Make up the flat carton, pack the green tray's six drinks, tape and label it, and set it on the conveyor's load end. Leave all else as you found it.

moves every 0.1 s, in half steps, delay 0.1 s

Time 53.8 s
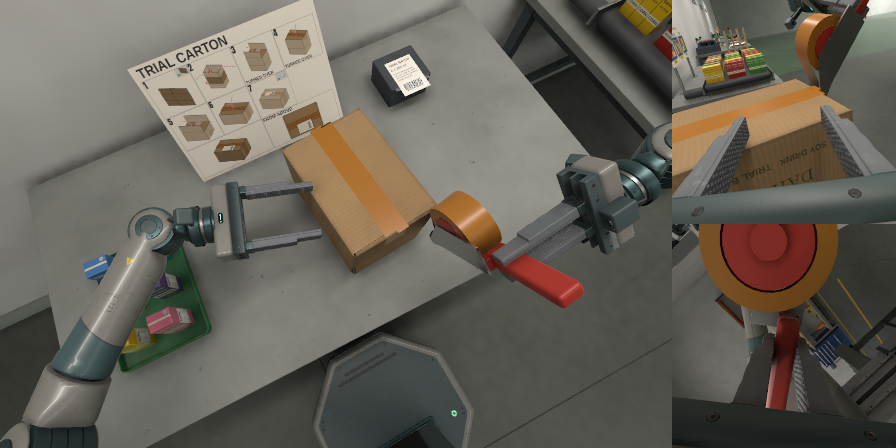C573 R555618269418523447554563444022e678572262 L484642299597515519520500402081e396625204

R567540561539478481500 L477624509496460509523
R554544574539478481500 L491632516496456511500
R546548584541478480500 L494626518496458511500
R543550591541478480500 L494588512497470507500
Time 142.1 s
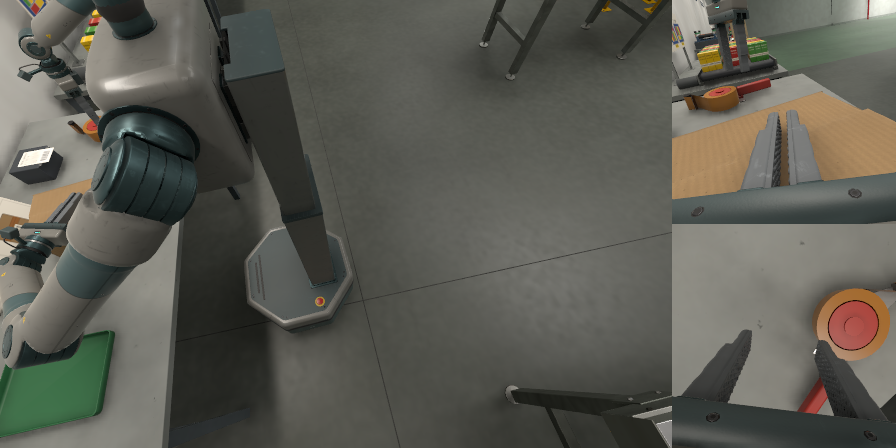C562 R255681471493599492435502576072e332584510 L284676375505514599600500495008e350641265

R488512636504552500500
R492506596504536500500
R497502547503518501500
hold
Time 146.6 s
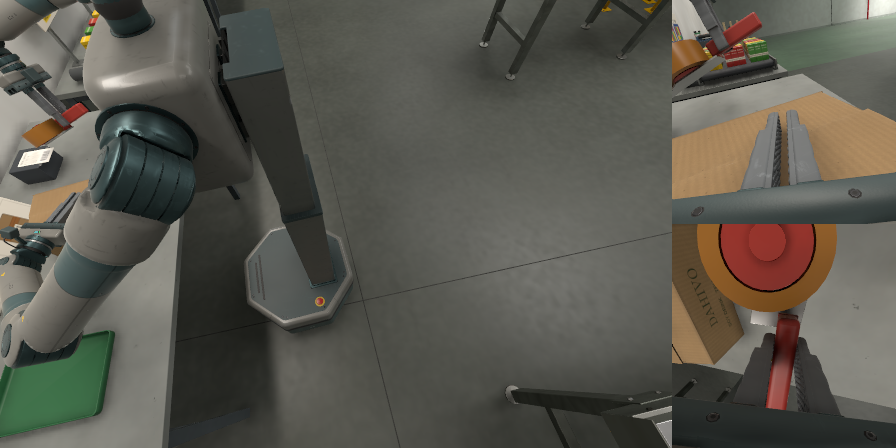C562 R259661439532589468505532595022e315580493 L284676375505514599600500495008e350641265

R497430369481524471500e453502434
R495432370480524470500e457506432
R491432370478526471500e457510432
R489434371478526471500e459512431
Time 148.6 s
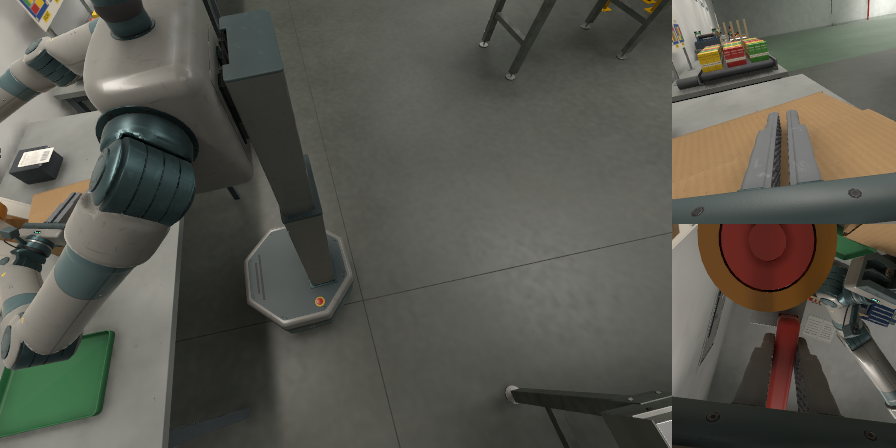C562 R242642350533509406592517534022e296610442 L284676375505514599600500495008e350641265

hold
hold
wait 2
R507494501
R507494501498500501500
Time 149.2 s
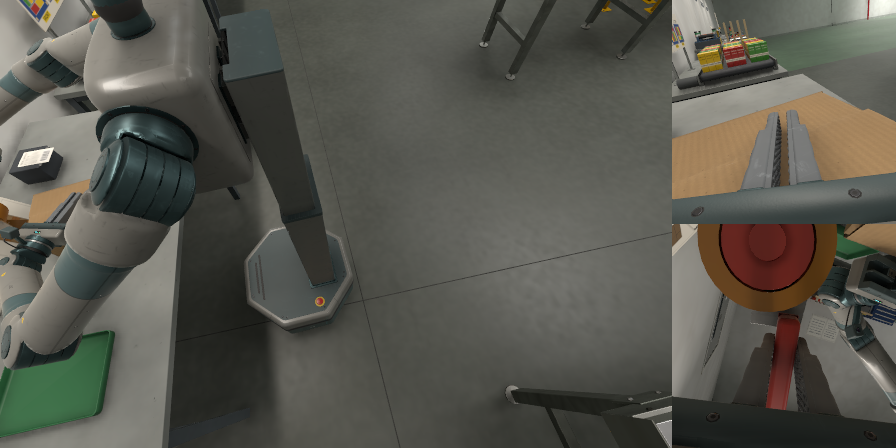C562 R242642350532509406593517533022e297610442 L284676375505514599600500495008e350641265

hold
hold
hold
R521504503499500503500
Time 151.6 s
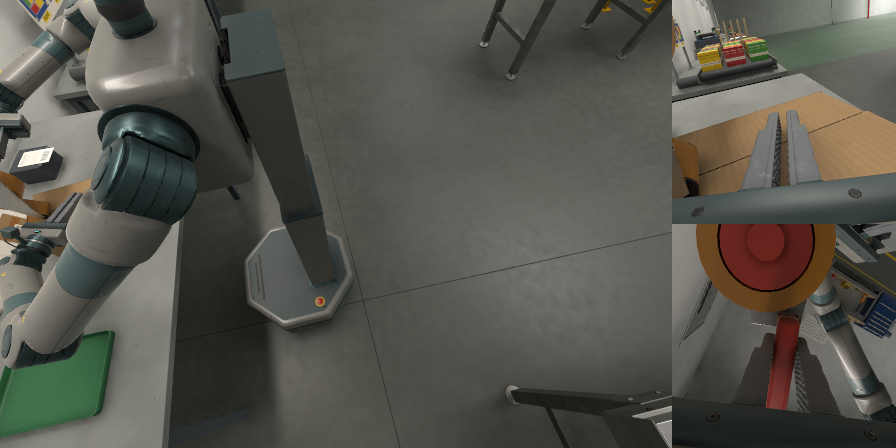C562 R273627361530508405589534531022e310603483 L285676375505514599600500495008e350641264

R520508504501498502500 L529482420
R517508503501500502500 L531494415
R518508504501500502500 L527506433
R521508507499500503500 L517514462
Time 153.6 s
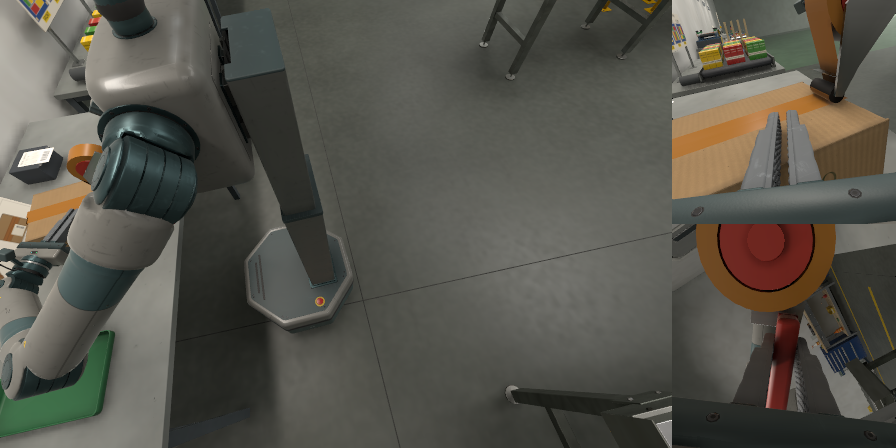C562 R342640385526505404558579520022e353602521 L290676360504514599600500496008e358640253

R564548521496498518500
R537544511497498513500
R514536502e492516493
R496524496
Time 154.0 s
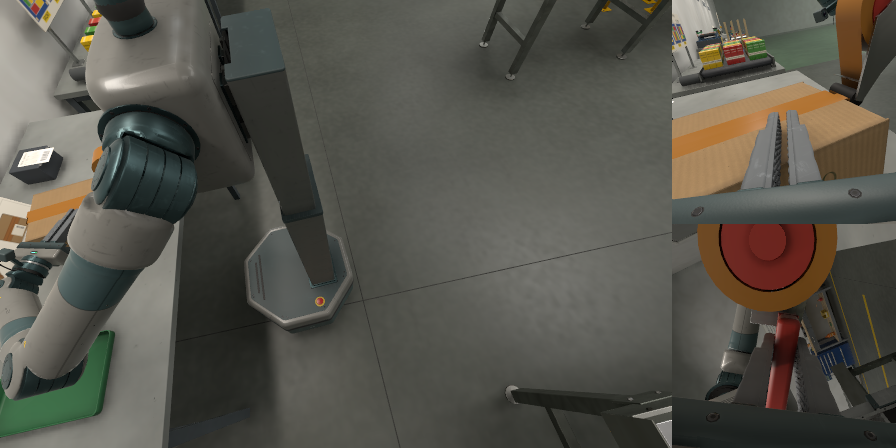C562 R352648389527505404550585518022e359602523 L290676359504514599600500496008e358640253

R487520493
R490526494
R494538496
R494548496498502505500
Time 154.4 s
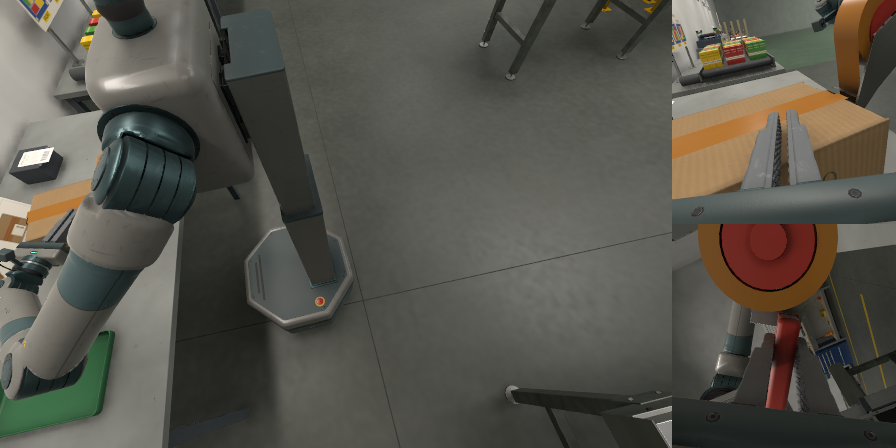C562 R350653388528505404550585518022e356605522 L290676360504514599600500496008e358640253

R491546496499502503500
R477516489504502491500
R462482483509502478500
R452458480512502470500
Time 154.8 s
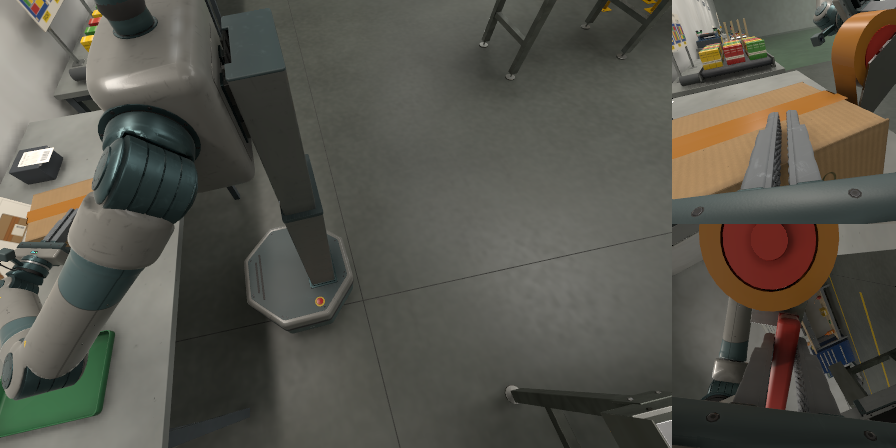C562 R348659388528505404555581520022e355610520 L290676360504514599600500496008e358640253

R447450480512502465500
R444450479513502464500
R447454480512502465500
R477462489506502477500
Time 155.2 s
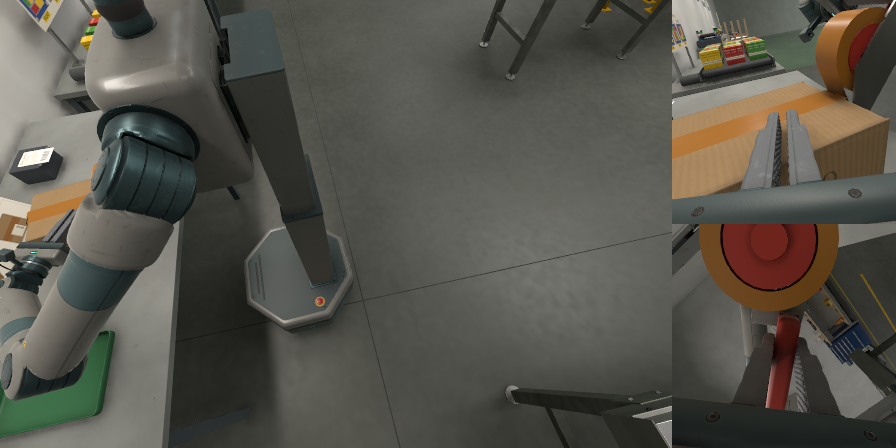C562 R339651384529507405572564527022e350607518 L290676359504514599600500496008e358640253

R506472499
R520482504
R518490504
hold
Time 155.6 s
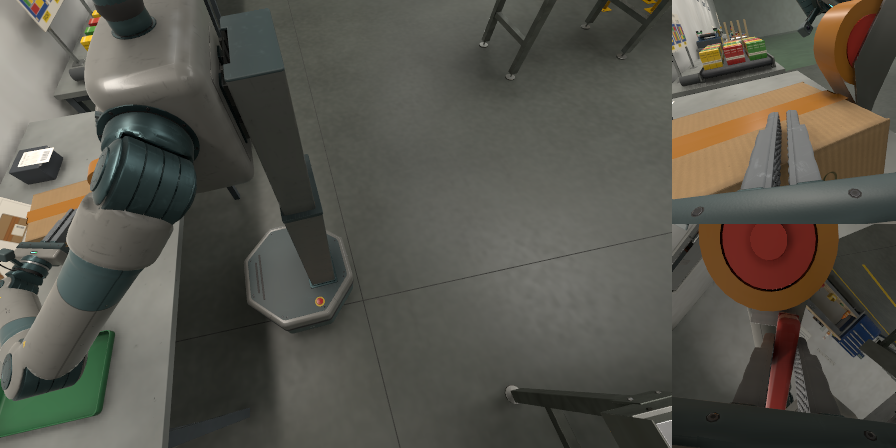C562 R338647384529507404577558527022e349605518 L290676360504514599600500496008e358640253

hold
R501498497
hold
hold
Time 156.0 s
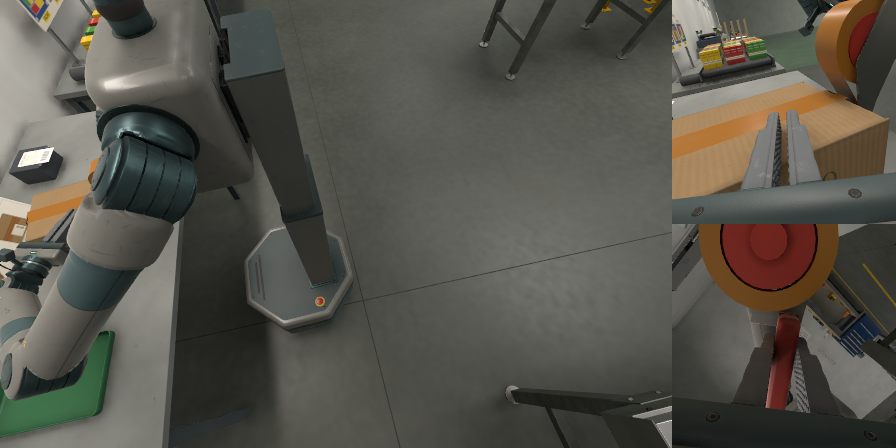C562 R339647384529507404577558527022e349604518 L290676359504514599600500496008e358640253

hold
R501498497501500502500
hold
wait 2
R504490543503496505500 L490482476497488499500
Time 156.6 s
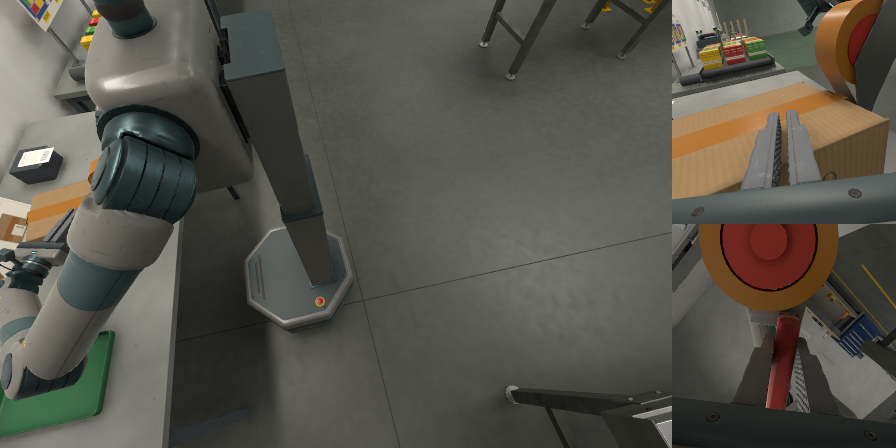C562 R338647384529508405577557528022e349604518 L290676360504514599600500496008e358640253

R506480587507494510500 L476464452497478499500
R503466613514488520500 L460460426497466499500
R505454612521484528500 L454472413498458501500
R500448607525480532500 L450484404498454501500
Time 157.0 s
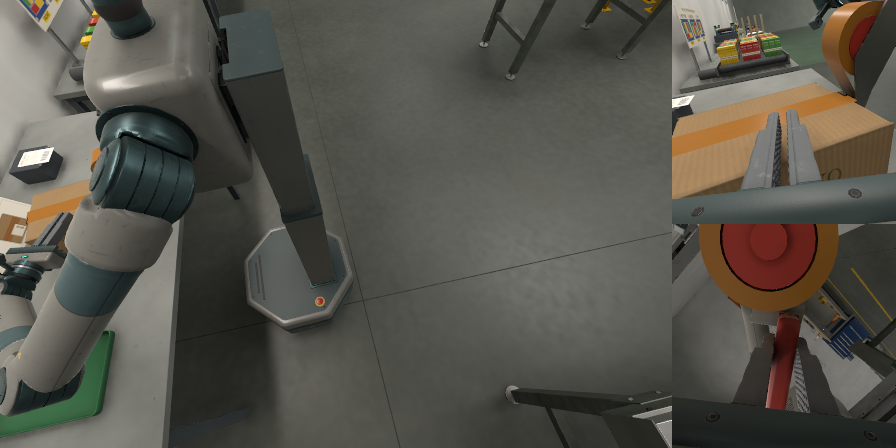C562 R338645396531513406574559533022e356596524 L286673353493516599600500507008e362638246

R493452602528480533500 L450492404497456499500
R473472594528478533500 L466494432498468501500
R454498586529478535500 L483496466500484500500
R435520580528478533500
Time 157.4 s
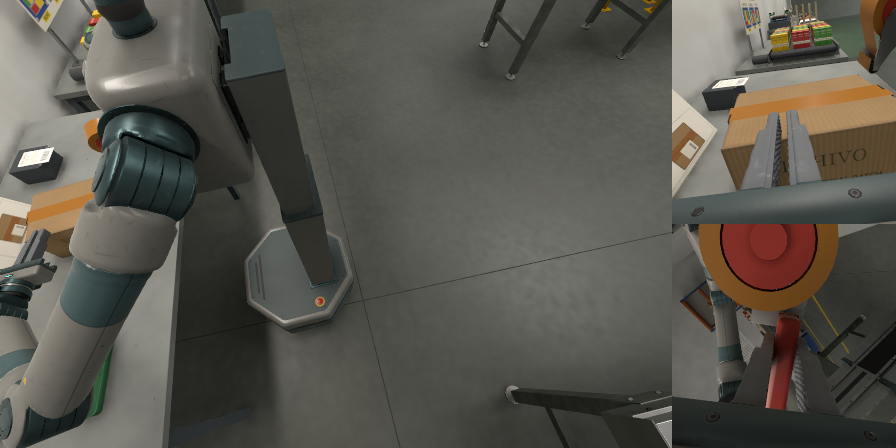C562 R337638414538535414557564551022e367584529 L278671337469518593595500532008e372636236

R424532576528480533500
R420540576529480535500
R418542577527478536500 L504498498
R415544581527478536500
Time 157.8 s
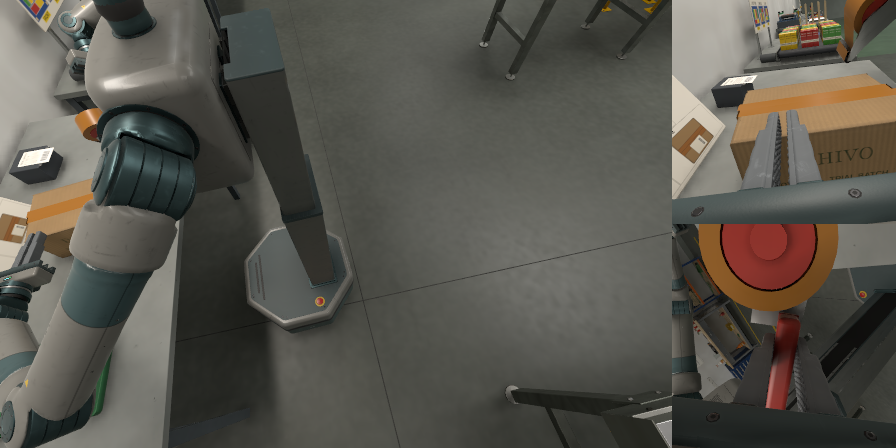C562 R324643428539556427537563568022e364584528 L277671337467517593594500534008e372637236

R412548583529478535500
R409552586529480535500
R407558587529480535500e458510483
R408564589528480533500
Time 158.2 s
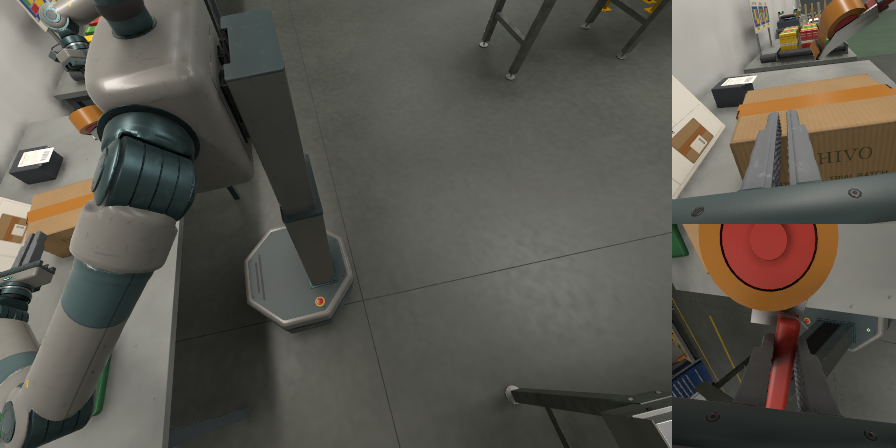C562 R309652443535574443516555582022e358587525 L277671336467517593594500534008e372637236

R410566588528480533500
R410568588525482532500
R410570588525482532500
R410570588524482530500
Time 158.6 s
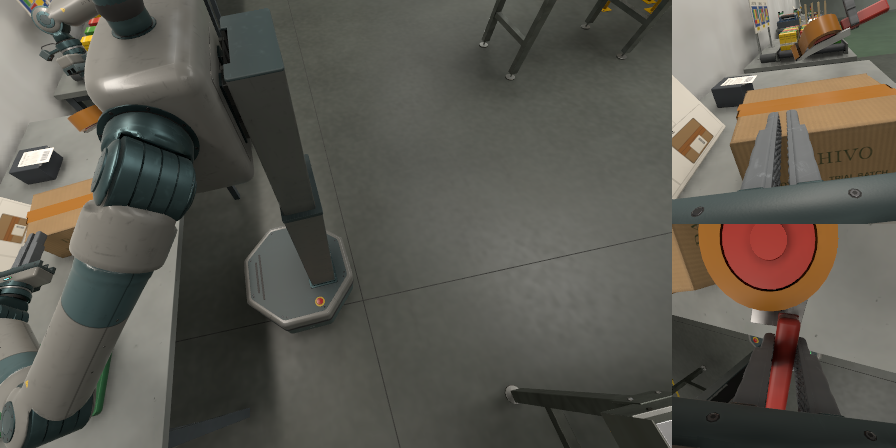C562 R293664458526588459497543590022e351589522 L277671336467517593594500534008e372637236

R411570585524484530500
R411570585524484530500
R413572584523484529500
R412574583522484529500
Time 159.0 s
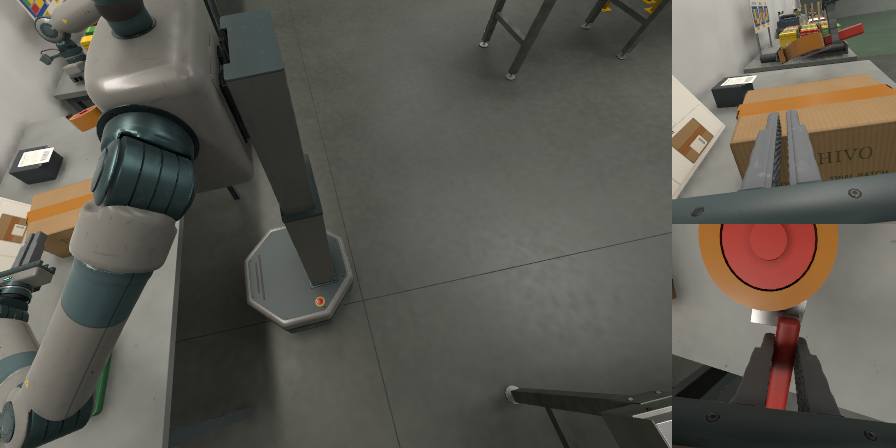C562 R277677474515596475482528594022e346593519 L277671336467517593594500534008e373637236

R413578582522484529500e462528474
R417580580522484529500e464530473
R423582574522484527500e465534471
R441584557518486522500e465536471
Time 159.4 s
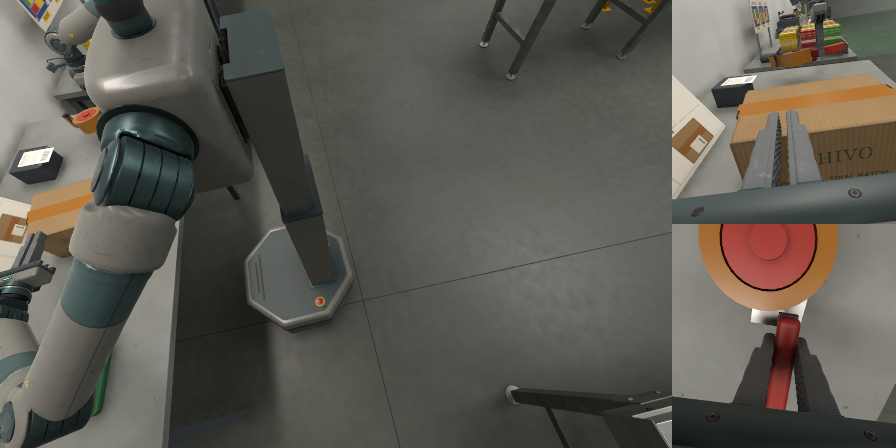C562 R262691488502599488470512595022e340597514 L277671336467517593594500534008e373637236

R461582538513490518500e472540471 Le493496499
R479560520
R491538509
hold
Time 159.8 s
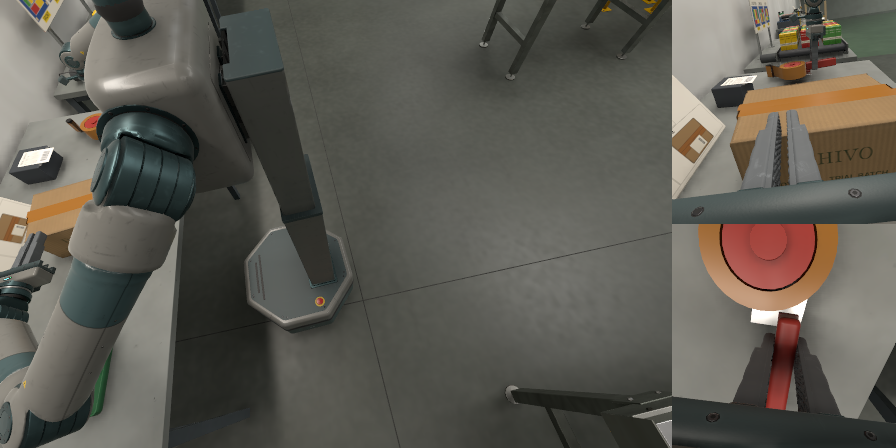C562 R254706497494600497463500593022e336604510 L277671336467517593594500534008e372636235

R501504497499500503532
hold
hold
hold
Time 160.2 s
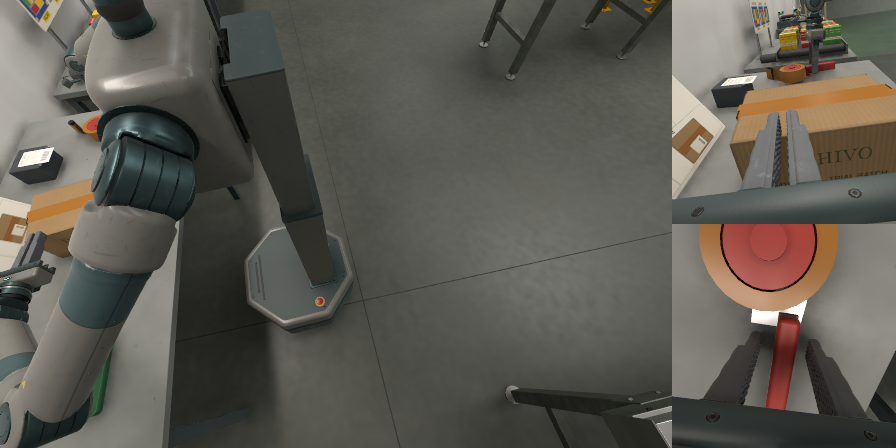C562 R253708497492600497463500593054e336605510 L277671336467517593594500534008e372636235

hold
hold
hold
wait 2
R501446497
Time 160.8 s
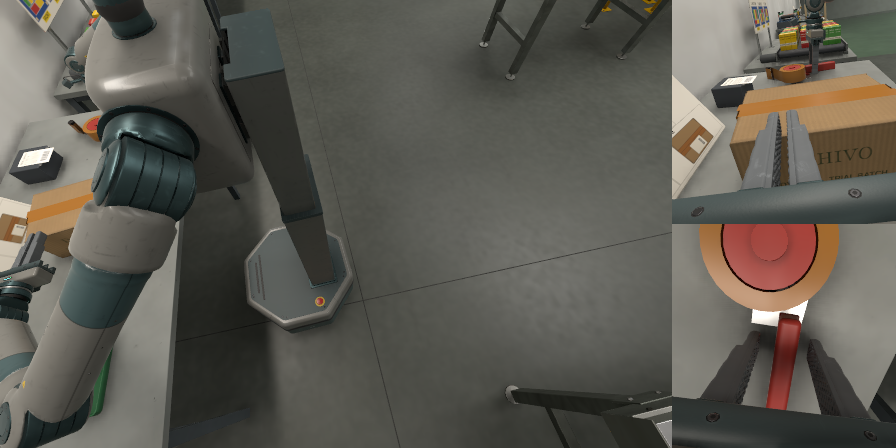C562 R253708497492600497463500593054e336605510 L277671336467517593594500534008e372636235

R500396496498502501500
R493372481487510502500
R490386467473520505500
R480420452461528506500
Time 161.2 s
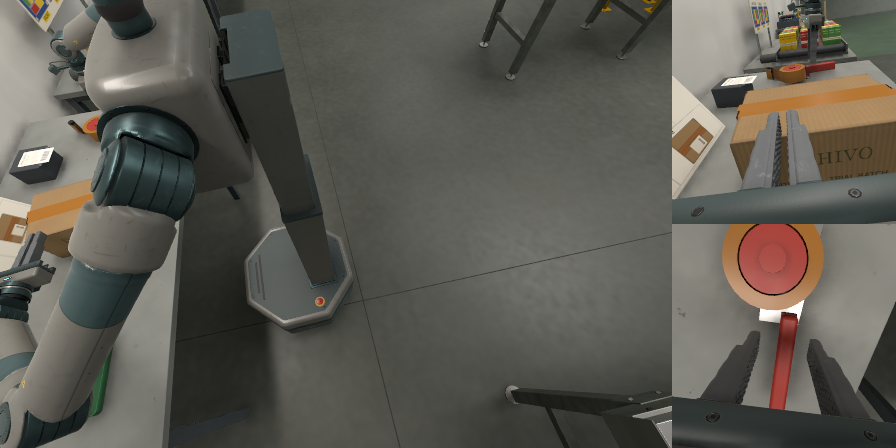C562 R252693495491599493466503594054e338599513 L277671336467517593594500534008e372636235

R474450444454532507500
R470468441453534508500
R469474442451536509500
R469476442451536509500
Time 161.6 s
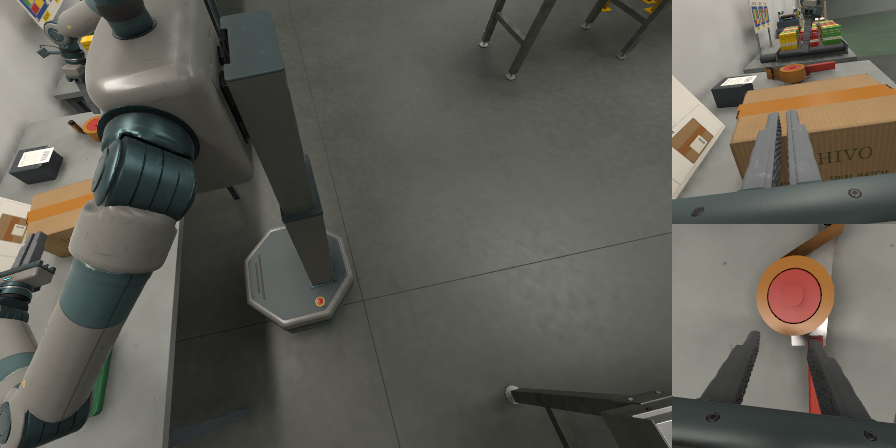C562 R247684486483594470484528595054e341598515 L277671336467517593594500534008e372636235

R470478441452536511500
R468478440452536511500
R468480440452536511496
R465482439451536509500
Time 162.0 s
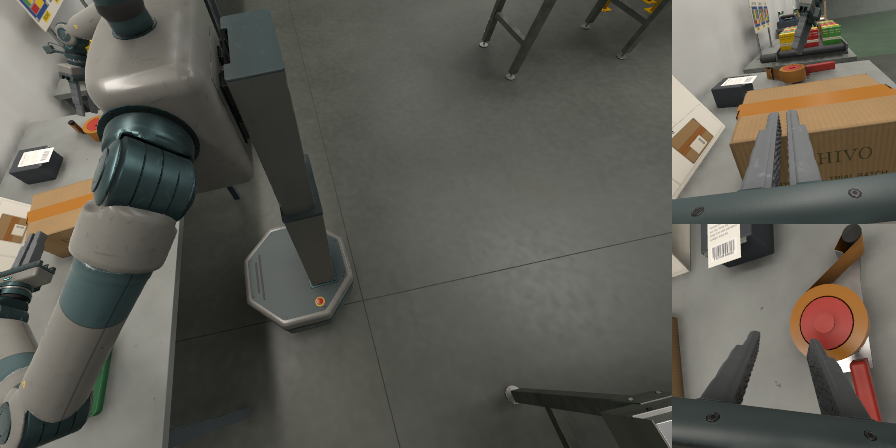C562 R241681475469580449502554584054e343600516 L277671336467517593594500534008e372636235

R463486440451536509497
R462490438451536509500
R462494438452536511495
R460498435452538511500
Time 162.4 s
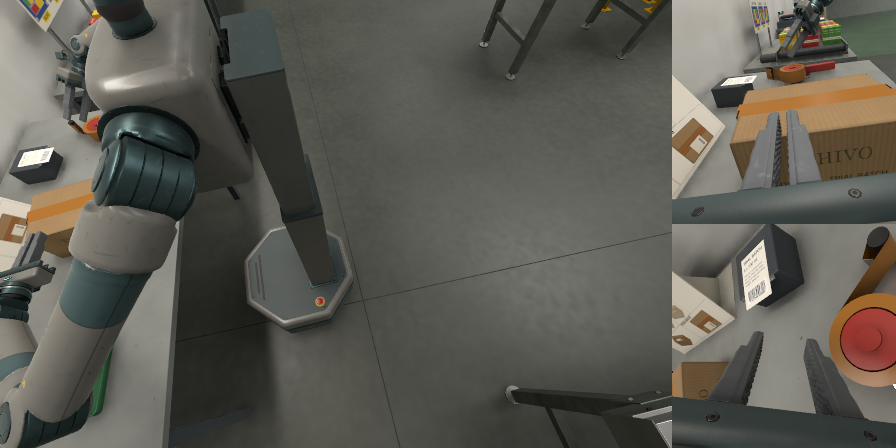C562 R235679465453561436515577562041e345605516 L277671336467517593594500534008e372636235

R459502436452538511493
R457508432452536511500
R455512433452536511494
R455516433451538509500
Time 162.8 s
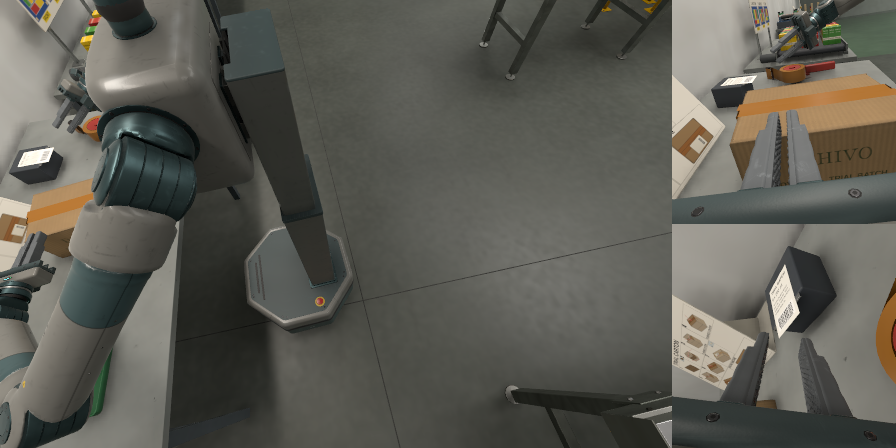C562 R227680453436539434521592533028e347617513 L277671336467517593594500534008e372636235

R459516440454536510500
R475510459468526507500
hold
hold
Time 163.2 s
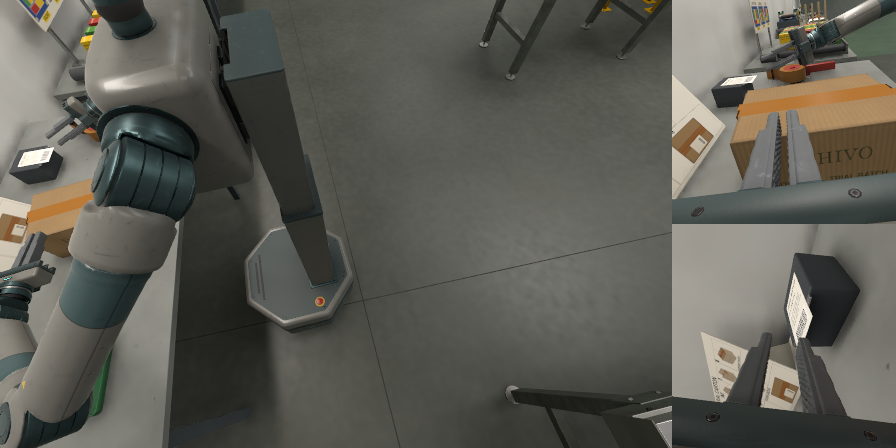C562 R220683444422520440521598506029e350637504 L277671336467517593594500534008e372636235

hold
hold
hold
hold
R488522486
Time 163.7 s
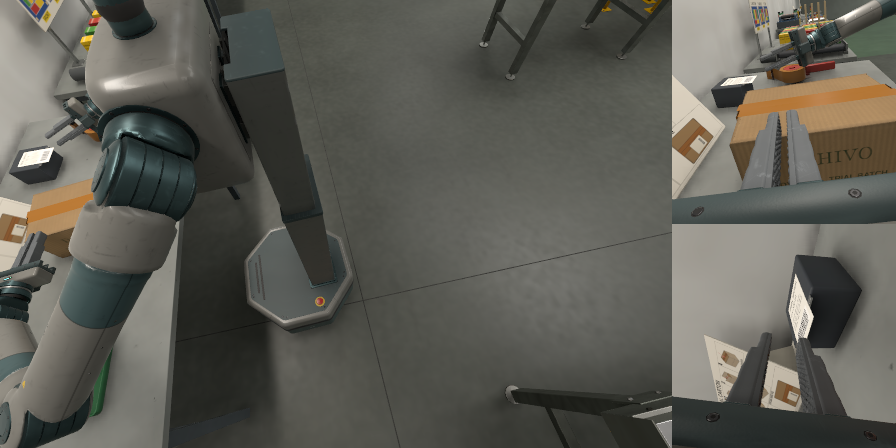C562 R220683444422519441520598505029e351639503 L277671336467517593594500534008e372636235

R474544475
R462554465498498501500
R460542464
R461524466
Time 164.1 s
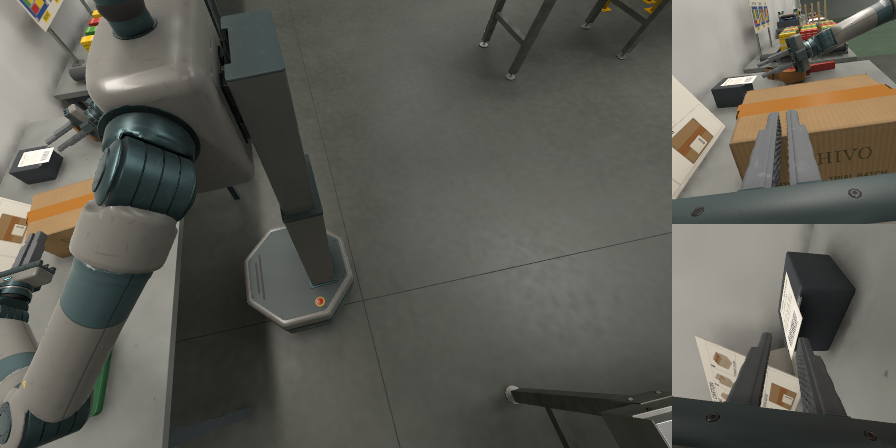C562 R216689440422519440520598504029e346644496 L277671336467517593594500534008e372636235

R467508470
R479498481
R491496491
hold
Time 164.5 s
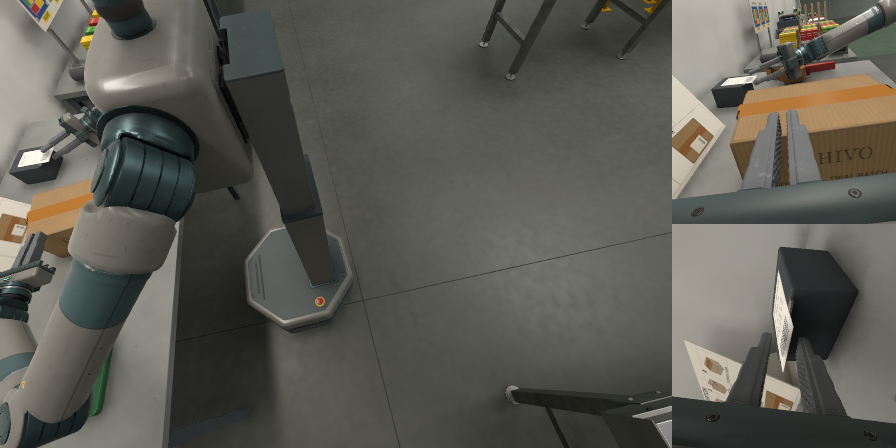C562 R210692435422518440520598504029e340646488 L277671336467517593594500534008e372636235

R502498499499500498472
hold
hold
hold
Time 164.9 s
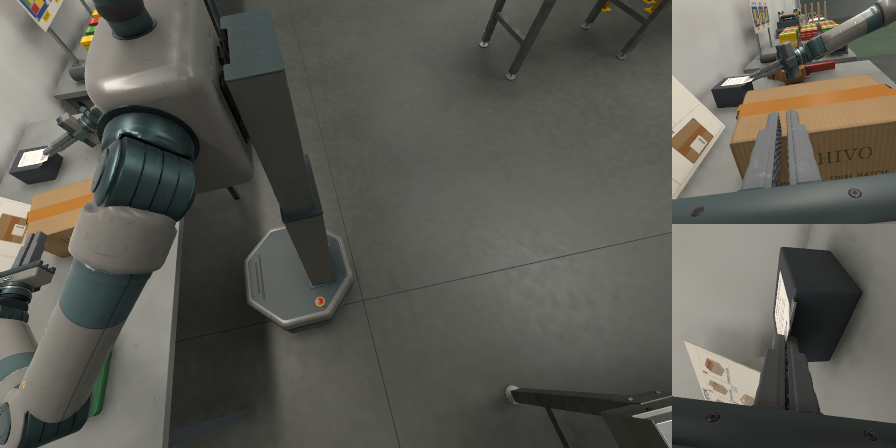C562 R209692435422518440520598504000e339646488 L277671336467517593594500534008e372636235

hold
hold
R511472504e503478523
R520442504
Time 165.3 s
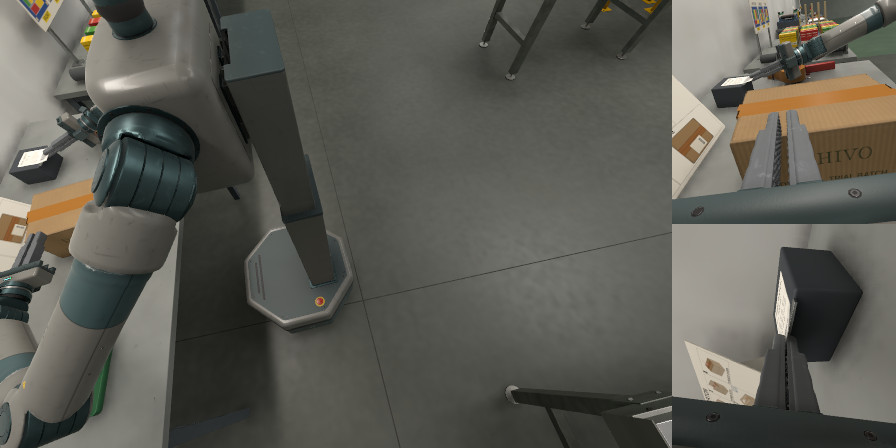C562 R209692435422518440520598504000e339646488 L277671336467517593594500534008e372636235

R538414487502500499500
R555408463502498499500
R569406441
R574408429500496500500
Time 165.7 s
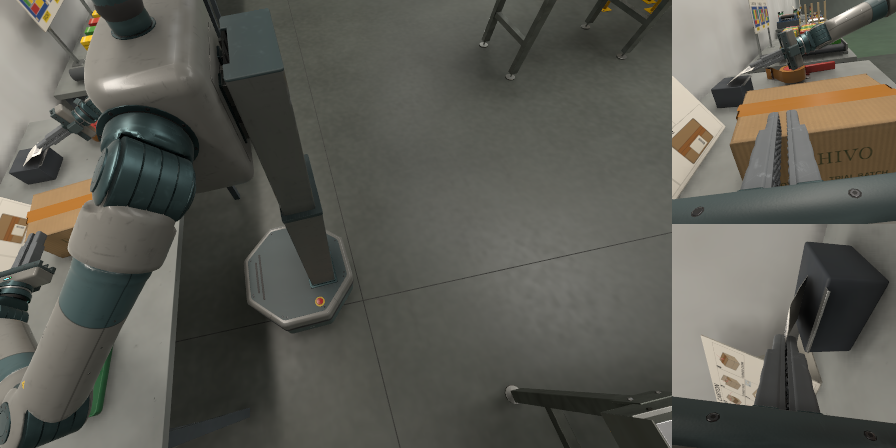C562 R214680433422519440521598505000e344639498 L277671337467517593594500534008e372636235

R578414423500494500500
R580420419499494498500
R586432417499494498500
R590442412499494498500
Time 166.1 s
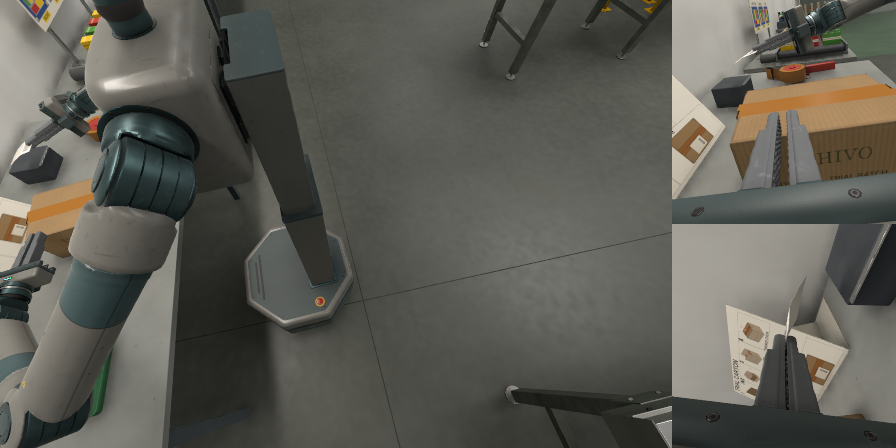C562 R227665421424520439521598505000e348631507 L277671336467517593594500534008e372636235

R594460406499494498500
R596474402500494500500
R598490401500494500500
R598500401500494500500
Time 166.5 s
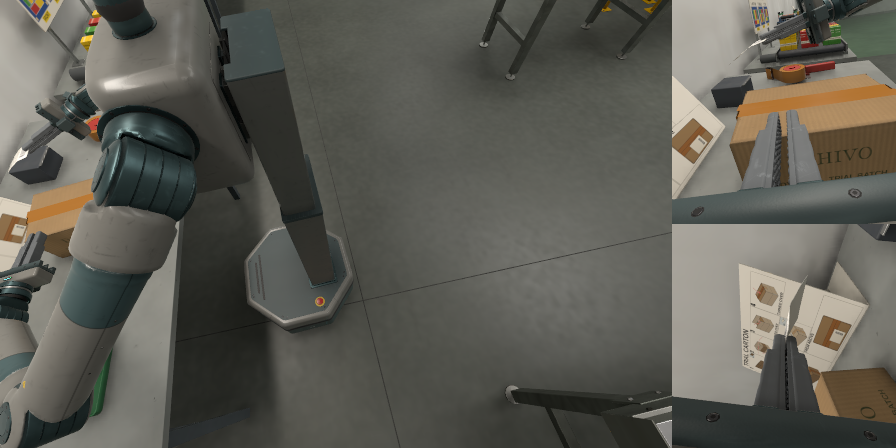C562 R243658405426521437522597506000e350628509 L277671336467517593594500534008e372636235

R599506403501494497500
R598508401501494497500
R599508403499494498500
R598510401499494498500
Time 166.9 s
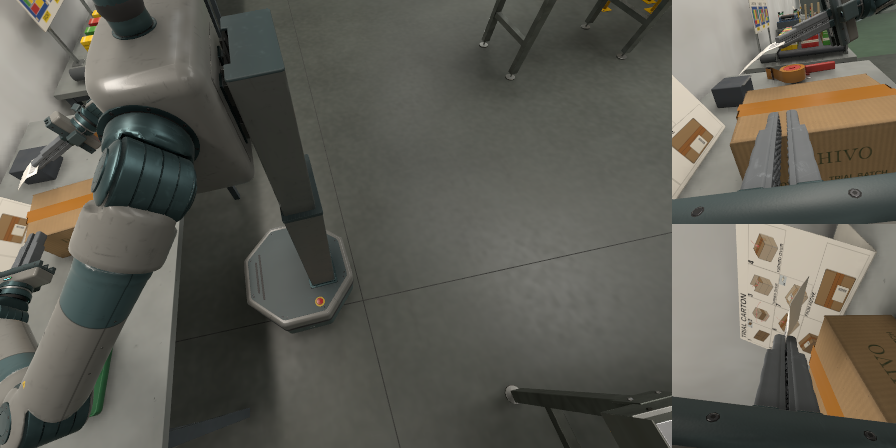C562 R260658388428522435523597507000e351635506 L277671336467517593594500534008e372636235

R597508404500494500500
R599510403502494499500
R599510403501494497500
R592508407
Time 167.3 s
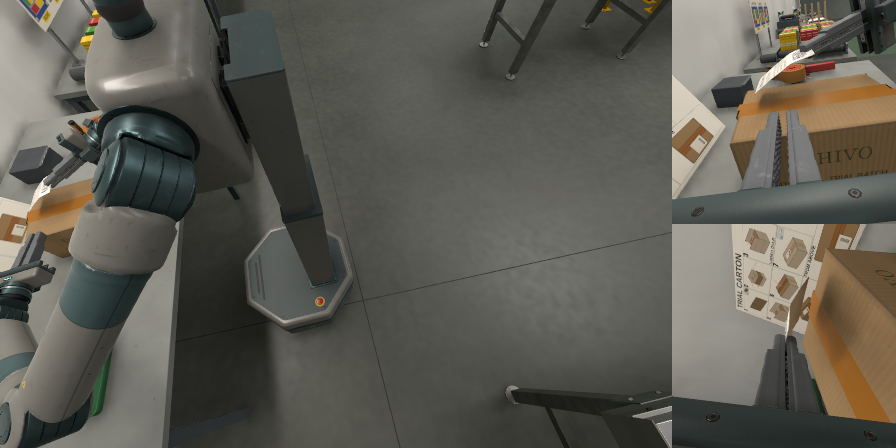C562 R277660371430523432524597508000e352647497 L277671336467517593594500534008e372636235

R566504435499496498500
hold
hold
hold
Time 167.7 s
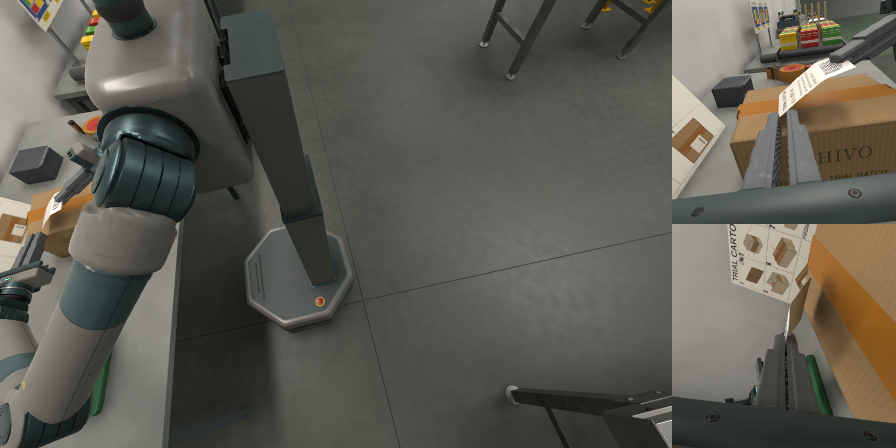C562 R290662359432523431525597508000e353656488 L277671336467517593594500534008e372636235

hold
R502498499
hold
R504514500 L502498508
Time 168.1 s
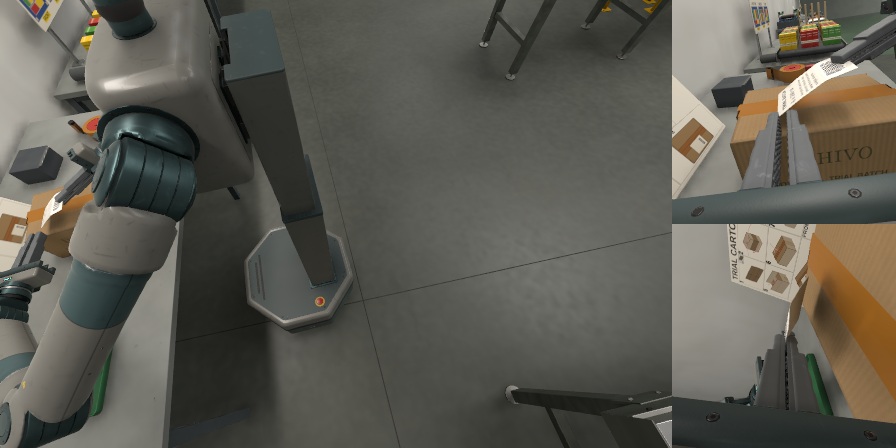C562 R290662359432523431525597508000e353656488 L277671336467517593594500534008e372636235

R508542503 L503498523
R513562504 L500498545
R516562505 L495500565
R513548504 L489506572
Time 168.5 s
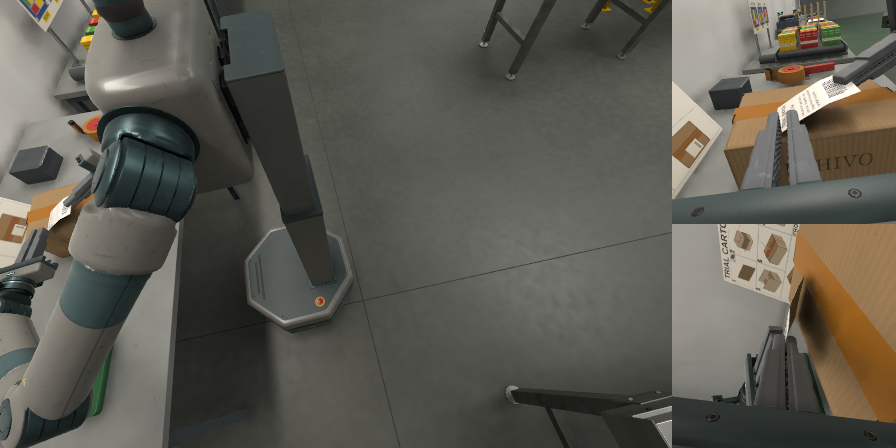C562 R291669359432523430525597508000e357658488 L277671341467517593594500534008e371636237

R509530504 L487516572
R505514502 L488524555
L495528534
L498524514
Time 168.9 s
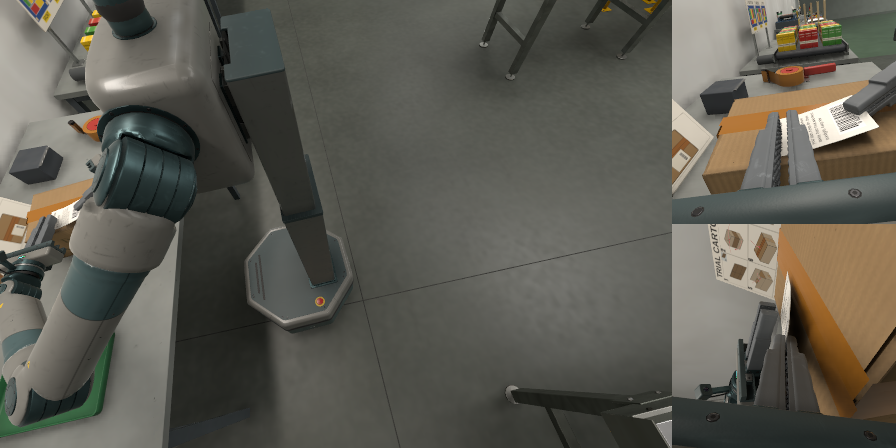C562 R292674360432523430525597508000e362661488 L274674353467517593594500533008e366640244

L502514504
R504498500501500502513
R504496500
R515494504
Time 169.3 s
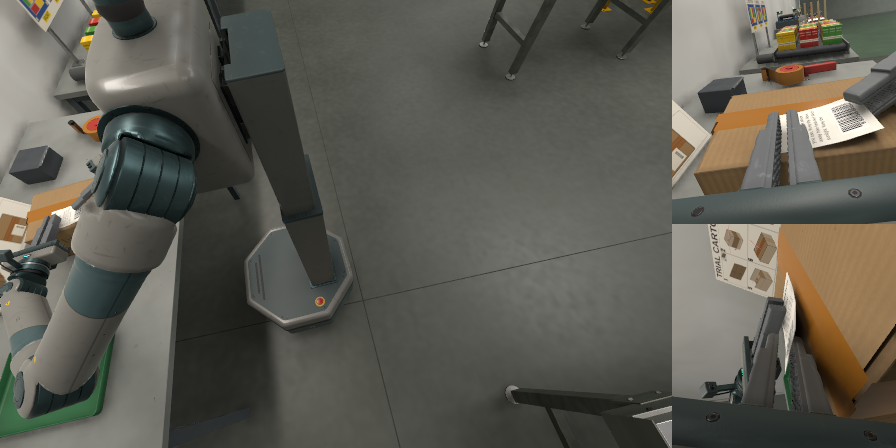C562 R292674360432523431524597508013e362661488 L274676354467517593594500534008e365642246

R535492512
R538476530501498502500 L497502513
R519444551503496505500 L488502538
R497430564508488516500 L490502534
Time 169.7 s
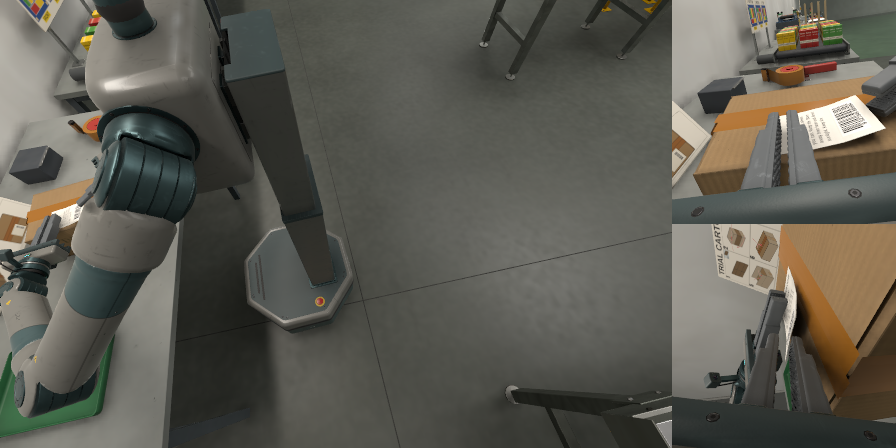C562 R297672363432523430524597509013e365660490 L274676355467516593594500534008e365642247

R486440565514480529500 L501502497
R487460563520472539500 L517500453
R490470556521470546500 L527500428e533488454
R490478552522468549500 L539500435
